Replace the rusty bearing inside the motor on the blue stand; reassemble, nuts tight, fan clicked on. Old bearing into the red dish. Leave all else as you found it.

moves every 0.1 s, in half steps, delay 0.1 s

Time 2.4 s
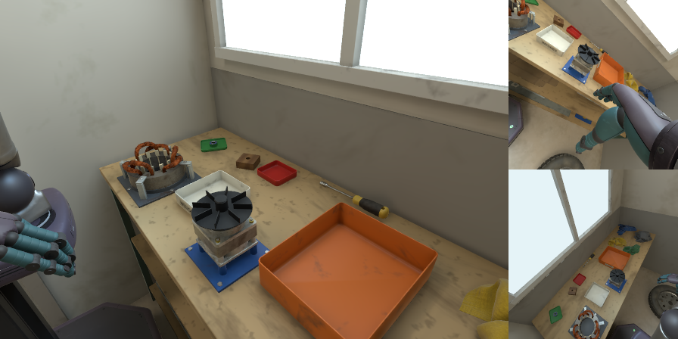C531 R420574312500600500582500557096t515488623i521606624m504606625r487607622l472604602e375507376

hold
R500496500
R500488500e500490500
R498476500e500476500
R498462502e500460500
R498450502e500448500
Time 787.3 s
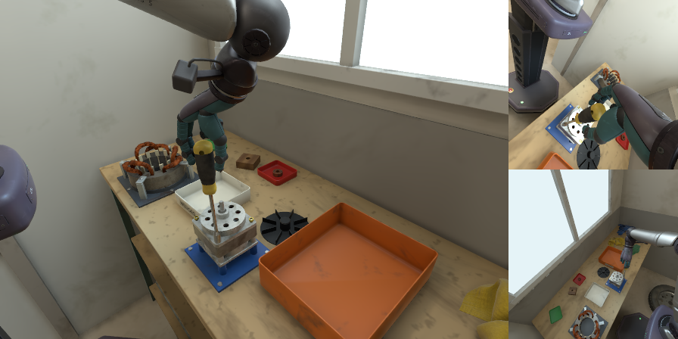C531 R477559360500600500419500559044t515517624i524576626m506577625r490541566l479539560e422469339

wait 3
R496498500
R495498502
hold
hold
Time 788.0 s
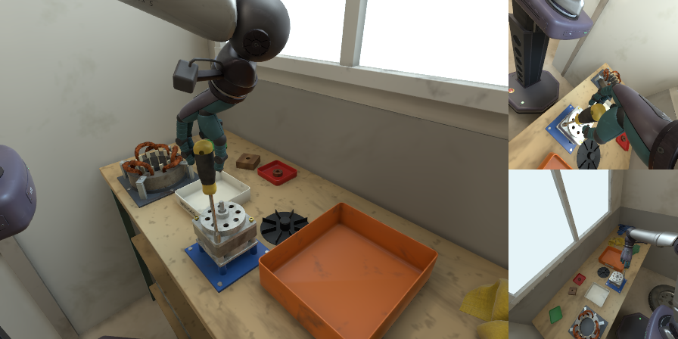C531 R476559360500600500419500558044t515517624i524576626m506577625r490541566l479539560e423470339

hold
hold
Rt500504501i500494500m500495500
hold
Rt500504501i500494500m500495500
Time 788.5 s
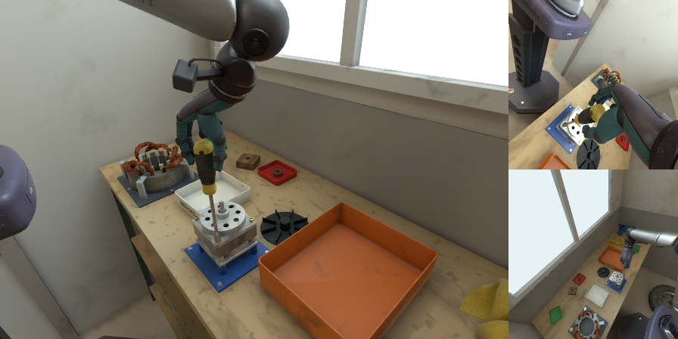C531 R476559361500600500419500558040t515519624i524573626m506574626r490541566l479539560e423469339

Rt500505500i500494500m500495500
Rt500506500i500494500m500495500
Rt500506500i500494500m500495500
Rt500501500i500499500m500495500
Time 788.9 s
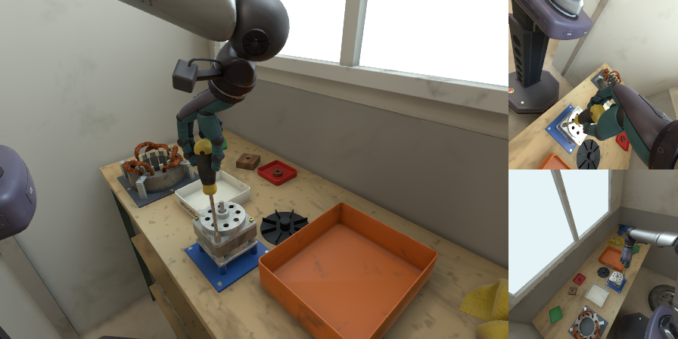C531 R476559361500600500419500558030t515523625i524567626m506569626r490541566l479539560e423469339

Rt500500499i500499499m500494500
Rt501513497i499492498m500496498r500500499l500500499
Rt502527492i498487496m500492496r500500497l500500498
Rt503532490i498485496m500490495l501500497
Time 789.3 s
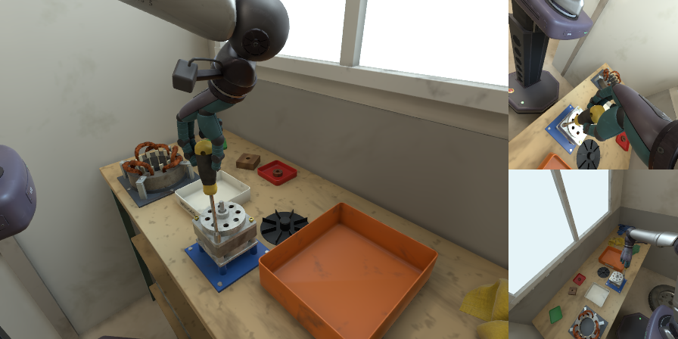C531 R476559361500600500419500558027t515524625i524565626m506565626r490541566l479539559e423469339

Rt503529490m500489495r500500497
Rt504528491r500500497l501501497
Ri497484495r500500497
R498498499500508500500m499488495r500500497l500500498
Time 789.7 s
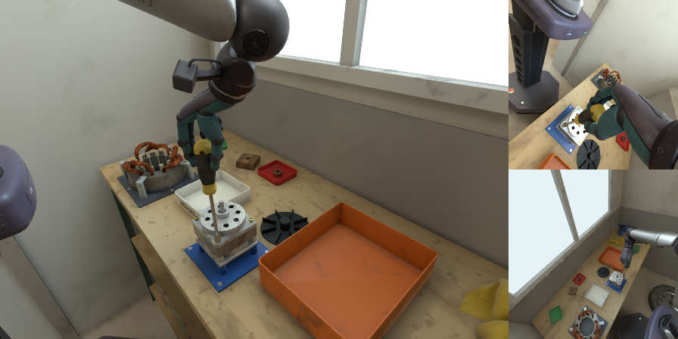C531 R476559361500600500419500558025t514526624i525566626m506566625r490541562l479539556e423469339

R498498499500530500500r500500497l500500498
R496498498500558500500
R496498498501584498500t504527491r500501497l500501498
R496498498501600498500
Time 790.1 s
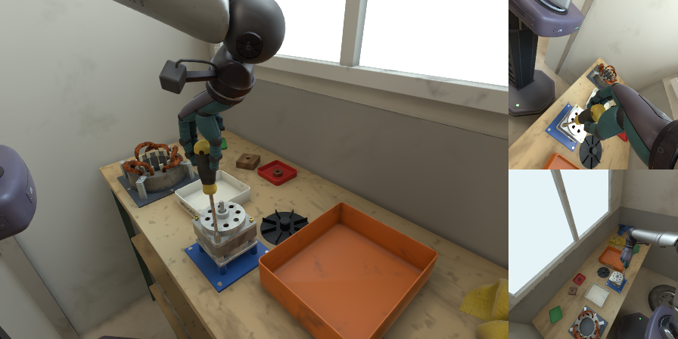C531 R476559361500600500429500571025t514526625i524566626m505566625r490540559l479540553e421469339

R497498501501608498500
R498498499500612500500t504530489i497483494m500487494r499501498l500501499
R498498499500614500500i497482494
R496498498500614500500t505533487i497481493m500485493r499501499l500501499
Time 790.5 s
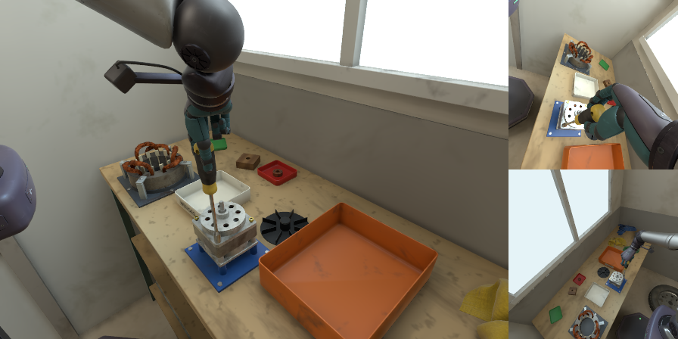C531 R476559361500600500477500597024t514526624i524565626m505566625r490542557l479541552e413463338

R496498498501614498500t505534487r500501499
R496498498501612498500t505530489i497483494m500487495
R496498498501612498500t505528490m500488495
R498498499501612498500t505531488i497482494m500486494
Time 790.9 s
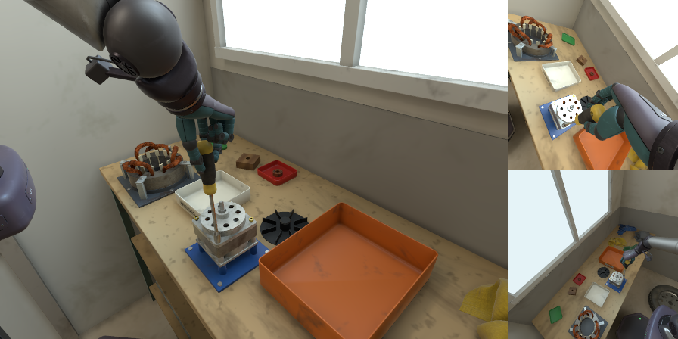C531 R476559361500600500536500593024t514526624i525565626m505566625r490543556l478541551e401456341

R498498499500614500500t505535486i496480493m500485493
R498498499498610499500t506537484i496479492m500484492
R499498497498602499500
R497500497499592497500m500484493
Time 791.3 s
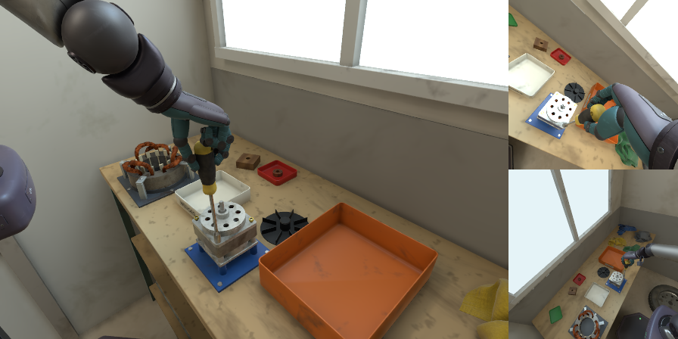C531 R476559361499600500577501564024t514527624i524566626m506566625r490543556l478541551e390452347

R499498497499582497500
R498498499501572498500t505533487i497480493m500485494
R500500500501564498500t505536485i497479492m500483493
R500500500501558498500
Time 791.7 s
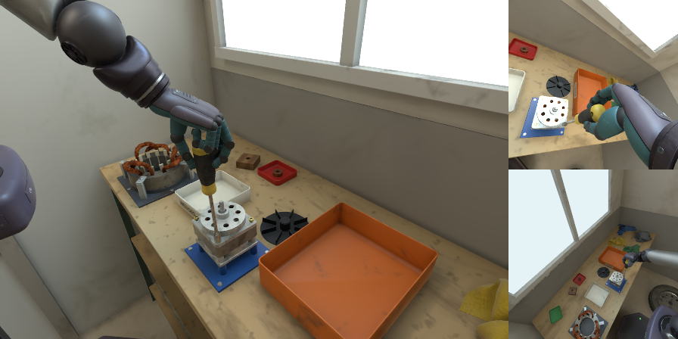C531 R476559360499600500598501519024t515527624i524565626m506566625r490543556l478541551e383450353

R500500500500556500500t505531489i496482494m500486495r500501499l500501499
R500500500500556500500t505531488i496482494m499486494e493504563
R499500502500558500500t506535486i496480493m499484493r500501500e495506564
R500500500500562500500t506537484i496478492m499483492
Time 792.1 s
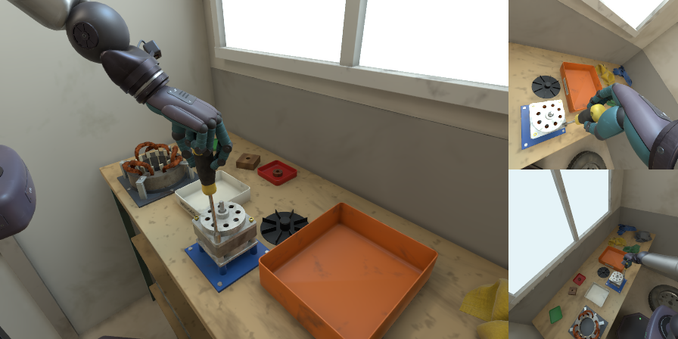C531 R476559361500600500600500490024t514527624i524566626m506566625r490543555l478542550e381450361

R501500498500570500500l500499501e501514580
R501498498498586499500
R501498498498600499500
R501498498498610499500
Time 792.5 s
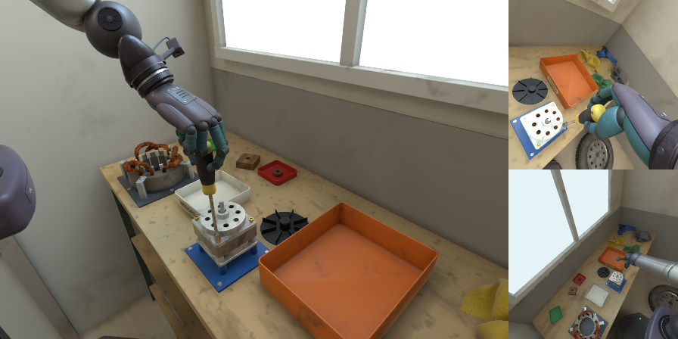C531 R476560361499600501589501455024t514527624i523566626m505566625r490544556l478542551e381452372

R501498498498614499500
R498498499498614499500
R498498499500614500500
R498498499500614500500
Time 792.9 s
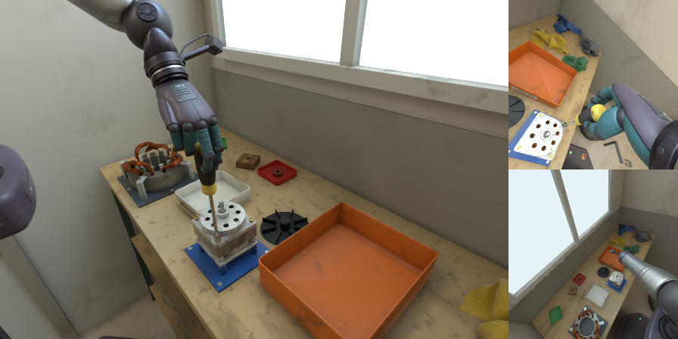C531 R476559361500600500556500417024t515527624i523566626m505566625r490544556l478542551e385459390

R498498499500614500500e574566564
R498498499499614502500
R498498499501612503500
R498498499501612503500
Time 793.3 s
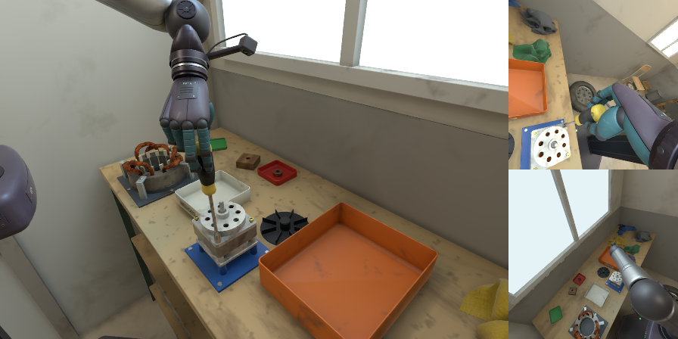C531 R476559361501600500493500400024t512527624i523565626m505566625r490544556l478542551e394469401

R498498499502610501500
R496498498502604501500
R496498498502584501500t511536485
R496498498501554503500
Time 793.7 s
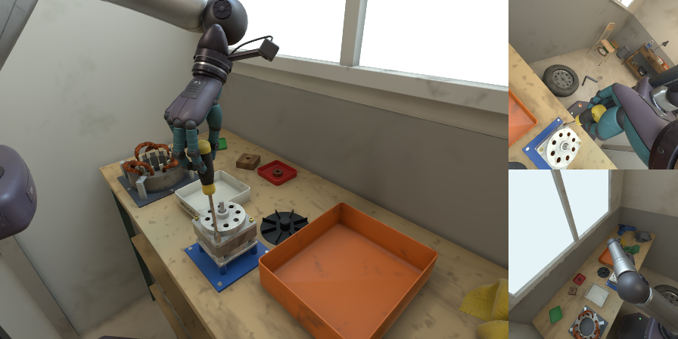C531 R476560361501600500441500419024t510527624i523565626m505566625r490544556l478542551e407478405

hold
hold
hold
hold
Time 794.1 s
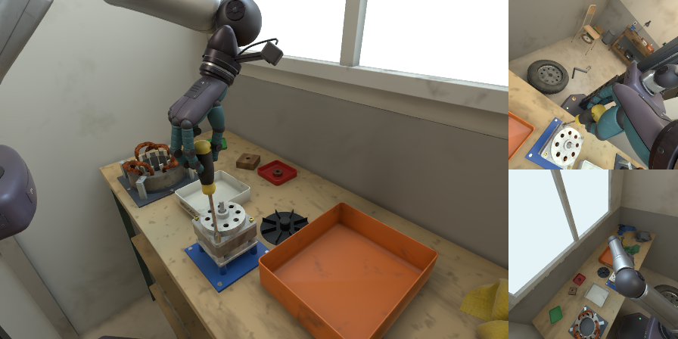C531 R476559361500600500428500431024t512527624i523565626m505566625r490544556l478542551e413481404

Rt511536485
hold
R499498497
hold
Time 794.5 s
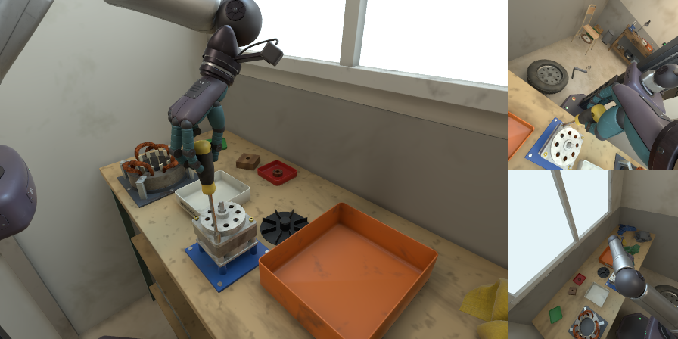C531 R476559361500600500428500431024t513527624i524565626m505566625r490544556l478542551e413481404

hold
R499498497t505520495i498489497m501491497
Rt499500500i500499500m500500501
Rt500498500i500502500m500502500
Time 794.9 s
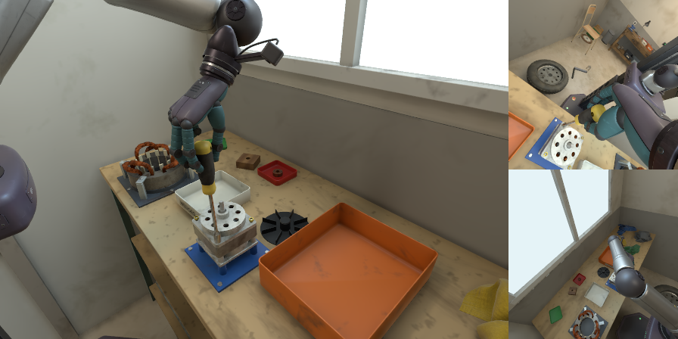C531 R476559361500600500428500431025t513526625i524566626m505566625r490544556l478542551e413481404

Rt500497500i500504500m499504500
Rt501491499i499510499m500510499r500499502l500500501
Rt502490499i499512499m501513499r500498505l501497503
Rt502494500i500507500m501507500r500499503l501499504
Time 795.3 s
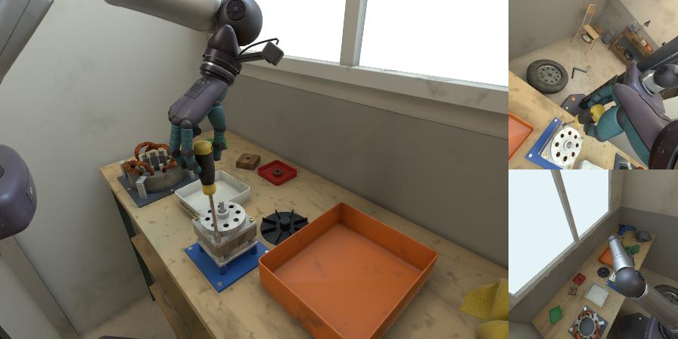C531 R476559361500600500428500431034t513522625i524570626m505571625r490543556l478541551e413481404

Rt501499500m501501500r500498506l501498504
R499498497501488498500i501499500r500500504l501500505
R499494497501464498500t500502500
R497490497501430498500r500500502
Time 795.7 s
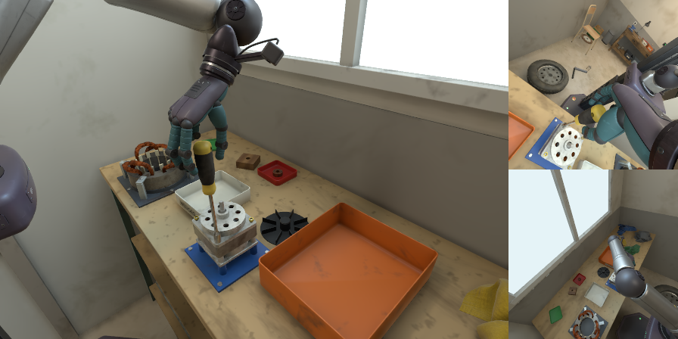C531 R476559360500600500429500429046t515516624i524577626m506577625r490541563l479539557e413481404

R498488499500394500500i500499500l500500502
R496490498500368500500r500499501
R498494499498352499500r500499501
R498496499498346499500r500499501
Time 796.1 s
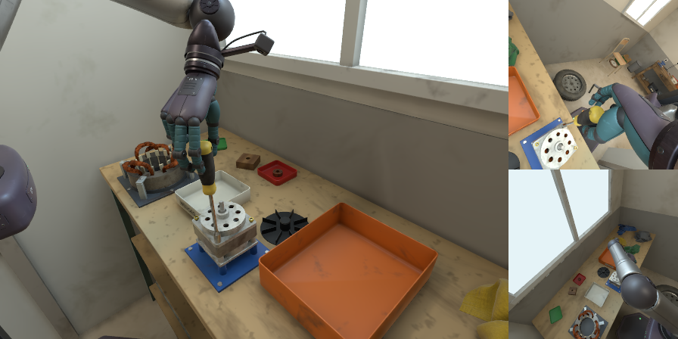C531 R476558360500600501474501404044t515517624i524576625m506577625r490541565l479539560e402474404

R499498502498344499500
R499500502500344500500r500500501
R499502502500342500500
R497502501500356500500
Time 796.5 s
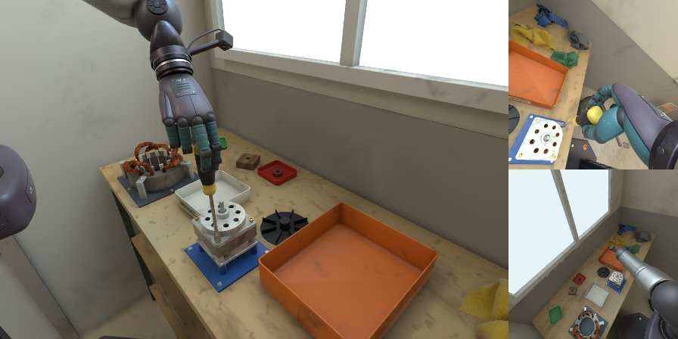C531 R476558360499600500551501414044t515517624i524576626m506577625r490540566l479539560e387461393

R497500501499382497500
R497498501499408497500
R497498501501426498500
R498498499501434498500
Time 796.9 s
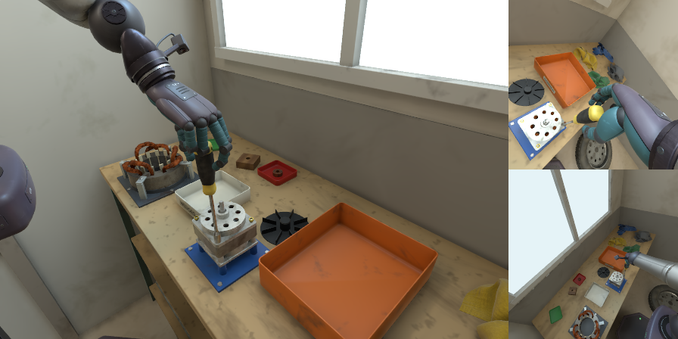C531 R476558361499600500592501460044t515517624i524576626m506577625r490540566l479539560e381452373

R499496497501440498500
R500496496501444498500
R499496497501446498500
R499496497501446498500
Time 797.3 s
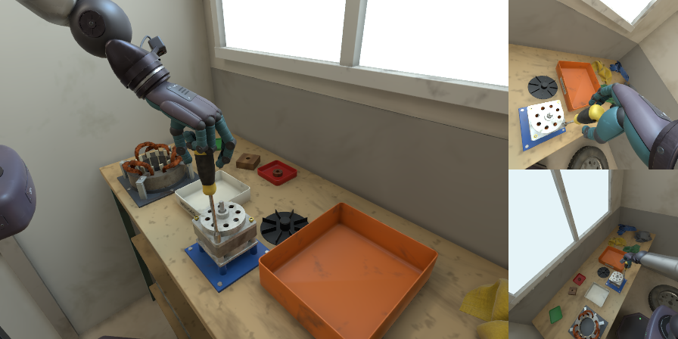C531 R476558361499600500599501487044t515517624i524576626m506577625r490540566l479539560e381450362

R499496497501448498500
R501496498499448497500
R501498498501440498500
R500498500500428500500
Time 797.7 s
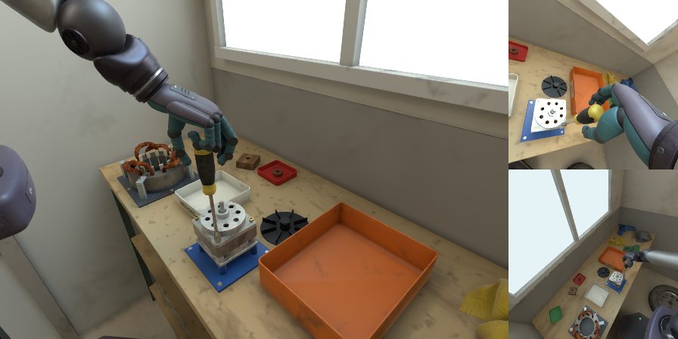C531 R476558360499600500599501517044t515517624i524576626m506577625r490540566l479539560e381450354

R501498498501416498500
R501496498501404498500
R501496498501386498500
R500498500503368499500
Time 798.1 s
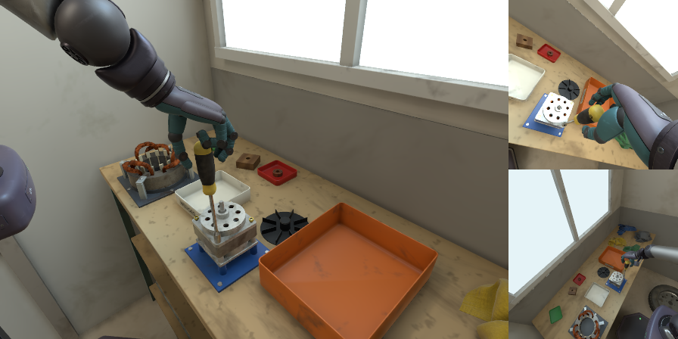C531 R476558360499600499583501556044t515517624i524576626m506577625r490540566l479539560e386451347

R501498498503354499500
R499500497503346499500
R498500495502344501500
R498502495500344500500
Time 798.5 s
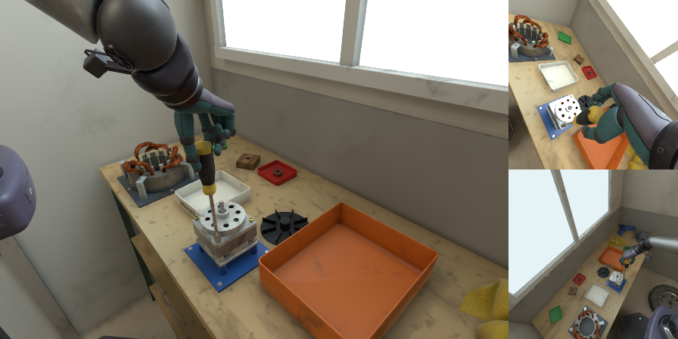C531 R476558361500600499523500597044t515517624i524576626m506577625r490540566l479539560e399456339

R497504497499344502500
R497506497499350502500
R497508497499368502500
R499508497499396502500
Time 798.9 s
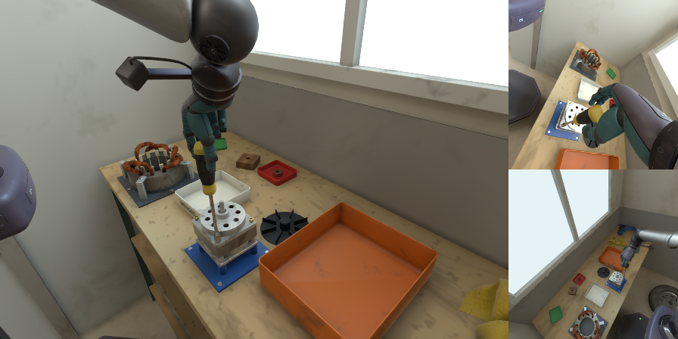C531 R476558361501600500446500584044t515517624i524576626m506577625r490540566l479539560e415465334

R498506499499434502500
hold
hold
hold
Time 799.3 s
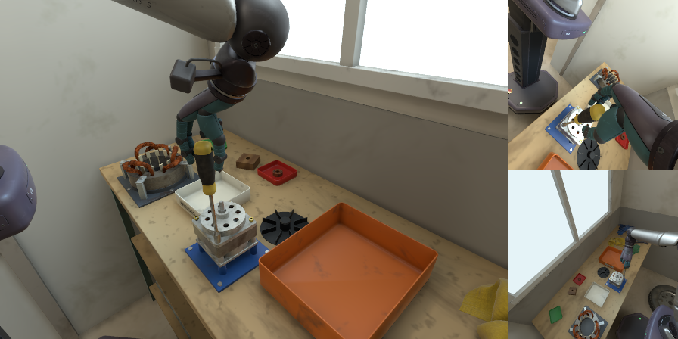C531 R476559360500600500420500559044t515517624i524576626m506577625r490540566l479539560e422470335

R496500498500498500500
hold
hold
R497498501
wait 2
R497498503
R497498503
hold
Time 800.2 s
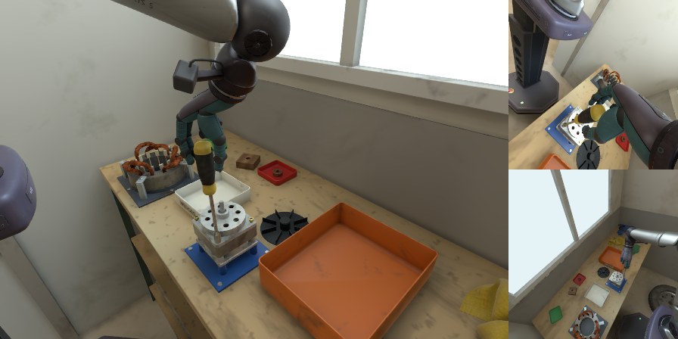C531 R476559360500600500419500558044t515517624i524576626m506577625r490540566l479539560e423471335

hold
hold
Rt500505500i500495500m500495500
hold
Ri500495500
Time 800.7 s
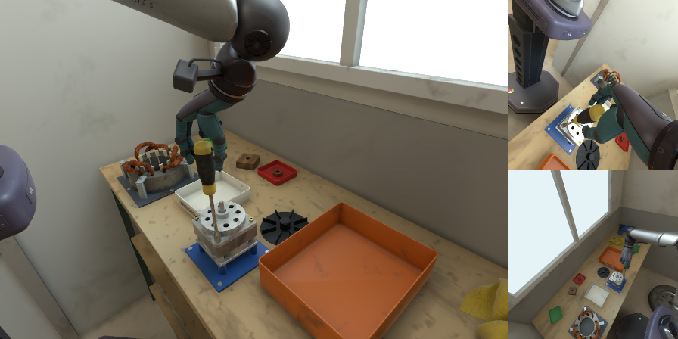C531 R476559361500600500419500558044t515517624i524576626m506577625r490540566l479539560e423470336

Rt500504500i500494500m500496500
Rt500504500i500495500m500496500
Rt500504500i500494500m501496500
Rt500504500i500494500m501496500
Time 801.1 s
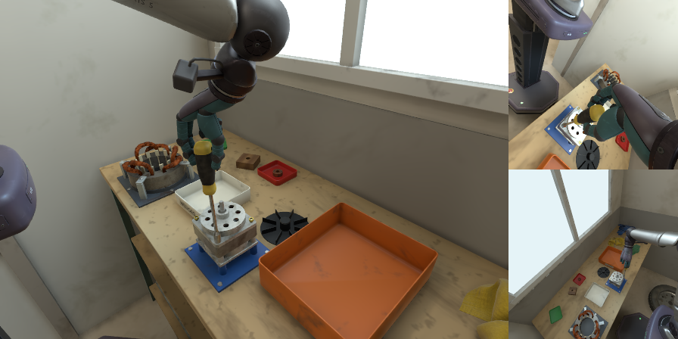C531 R476559361500600500419500558030t515524624i524567626m506570625r490540566l479539560e423470336

Rt500499500i500499500m500496500
Rt500502499i499497499m500499500
Rt502517496i498491498m499494498r500500498l500500498
Rt503531490i498485495m499489495r500500497
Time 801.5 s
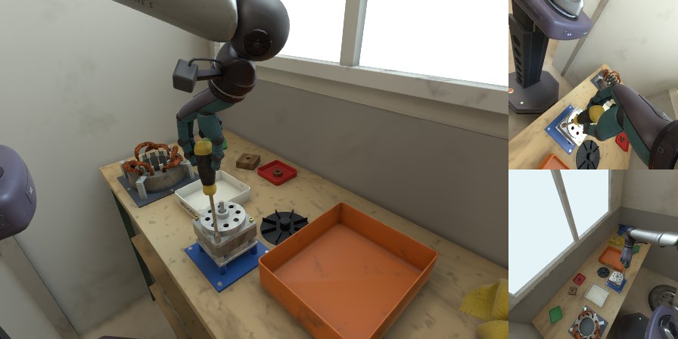C531 R476559361500600500419500558028t515523625i524565626m506567625r490540566l479539560e423470336

Rt504537485i497481493m499484493l501500497
Rr500500497
Rt505535485i497479492m500484493r500500497l501501497
hold
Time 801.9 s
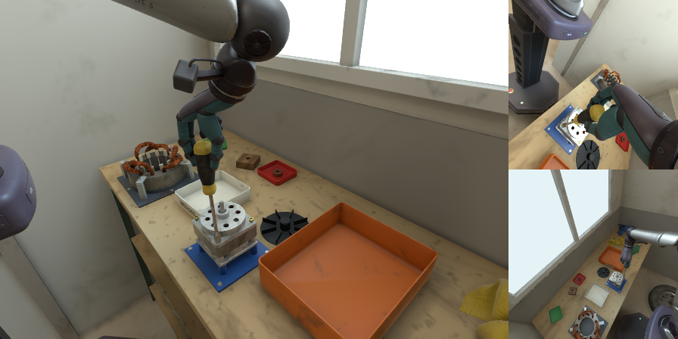C531 R476559361500600500419500558023t514527624i523565626m505566625r490540563l479539557e423470336

Rr500500497l500500498
R498498499500508500500l500500498
R498498499500532500500r500500497l500500498
R498498499498558499500
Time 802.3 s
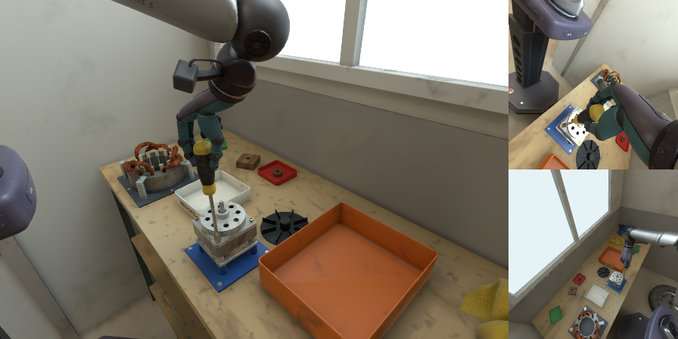C531 R476559361500600500419500559023t514528624i525564626m506566625r491540560l479540554e423470336

R498498499499584497500m499483493r499501498l500501498
R496498498501600498500
R497498501501610498500
R498498499500612500500t508535485r500501499l500501499
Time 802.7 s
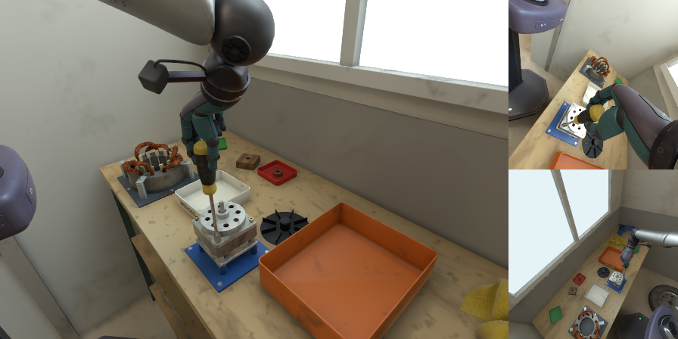C531 R476559361500600500444500583023t513527624i525564626m506566625r490541557l479541552e417467334

R498498499500614500500
R496498498500608500500
R496498498501588498500t511535485r500502499
R496498498501566498500
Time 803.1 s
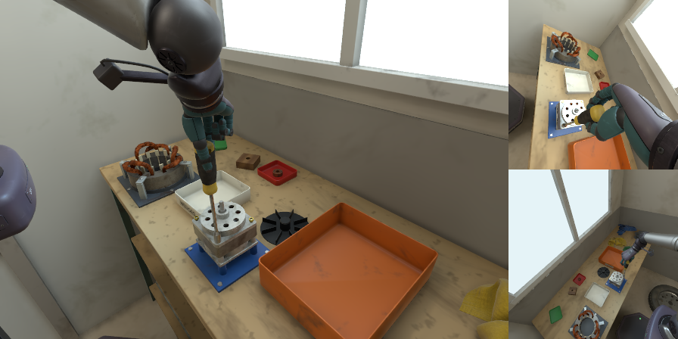C531 R476559361500600500499500600023t510527624i525563625m506567625r490542556l478542551e407460335

R498498499501550498500
R498498499500542500500
R498498499500540500500t513536485m499482492
R498498499500540500500
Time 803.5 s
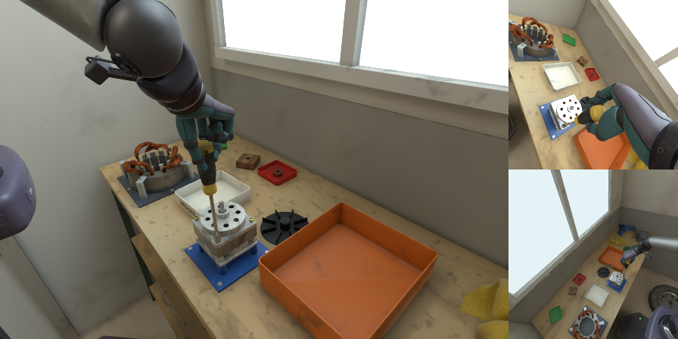C531 R476559361500600500530500595023t510527624i525563625m506566625r490543556l478542551e400456338

R498498499500540500500
R498498499500538500500
R498498499500496500500t515536485
hold
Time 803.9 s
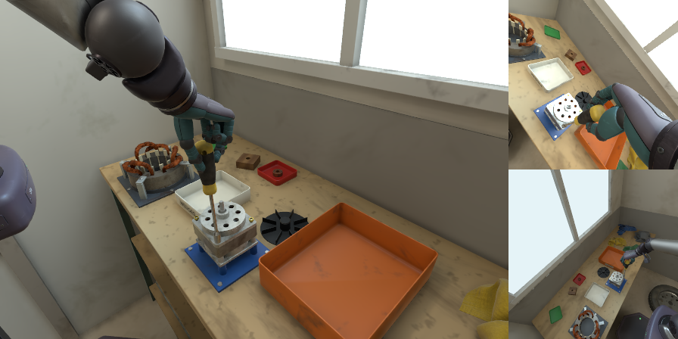C531 R476559361500600500548500588023t510527624i525563625m506567625r490543556l478542551e396455340

hold
hold
hold
R496500500500490500500
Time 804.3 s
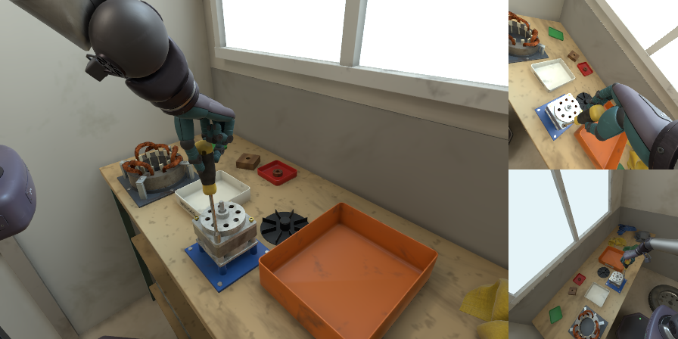C531 R476559361500600500542500591023t513527624i525563626m506566625r490543556l478542551e398455339

R496500498501480498500
R496500498501470498500
R496500498501468498500
R496500498500474500500
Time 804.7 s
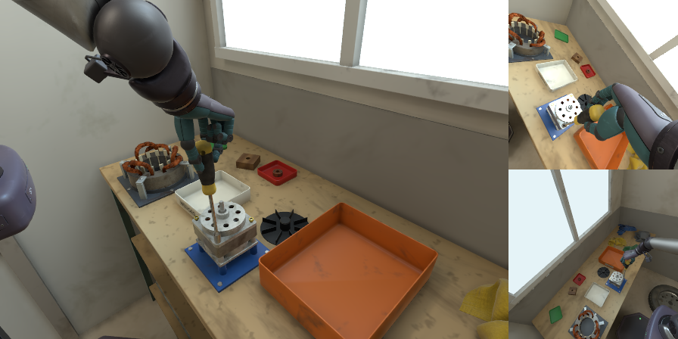C531 R476559361500600500534500594023t515527624i525563626m506565625r490543556l478542551e399456338

Rt510537484i496479491m500485493
hold
hold
hold
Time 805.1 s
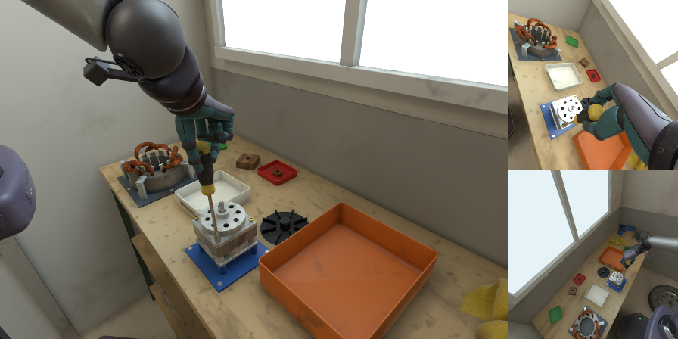C531 R476559360500600500524500597023t518526624i525564626m506564624r490543556l478542551e401457337

Rt505529490i496483495m499489496
Rt501510498i498494499m500496499
Rt500499500i500501500m500501500
R498500499t501497500i501503500m500503500
Rt501496499i501505499m500505499
Rt499494499i500509499m500509500r500498504l500498504
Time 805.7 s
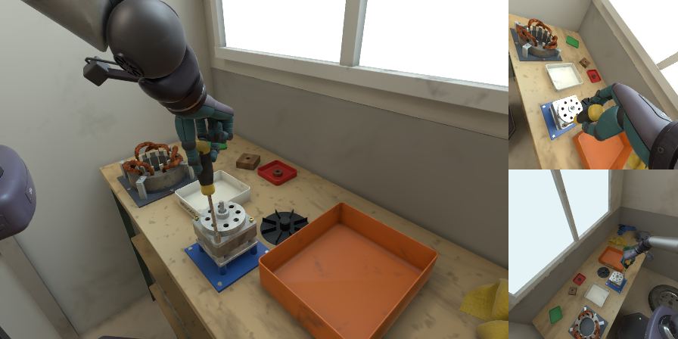C531 R476559360500600500523500597028t518523625i525567626m506567625r490543556l478542551e401457337

Rt498496500i499507500l500499503
Rt497499500i499503500m500503501r500498507l501498506
Ri499500500r500500504l500500503
Rr500500503l500500503
